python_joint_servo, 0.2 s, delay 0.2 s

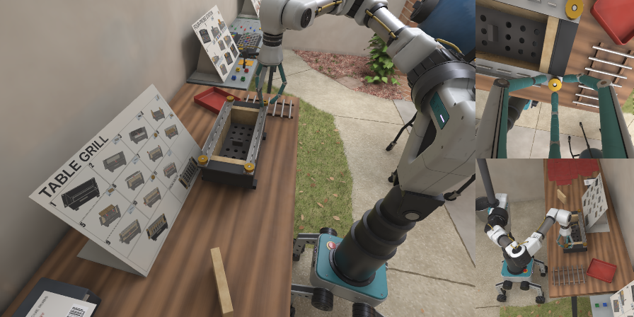R joints 120 50 -102 120 108 -88 167, 517 -187 999, 0 1 -100, -16 -99 -1, 37, tips 0 -25 199, 21 13 199, -21 12 199. Torso joints 293. Base. Camera 362 583 1462, 22 -68 -70, -94 -34 3
arm.servo_j([2.102, 0.878, -1.788, 2.102, 1.882, -1.542, 2.916])
arm.gripper.move(0.037)
arm.move_thumb(0.000, -0.025, 0.199)
arm.move_index(0.021, 0.013, 0.199)
arm.move_middle(-0.021, 0.012, 0.199)
torso.move(0.293)
base.move(0.000, 0.000, 0.000)

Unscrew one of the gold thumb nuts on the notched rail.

arm.servo_j([2.101, 0.879, -1.793, 2.110, 1.872, -1.539, 2.956])
arm.move_middle(-0.021, 0.013, 0.199)
